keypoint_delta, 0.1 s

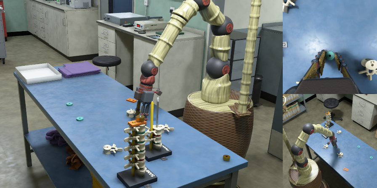R -1 723 1525, -17 98 -10, -50 0 86, 35. Base. Camera 749, 1 35 94, 100 -2 0

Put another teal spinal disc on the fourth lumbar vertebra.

R500488499494500509506500489 B500500500
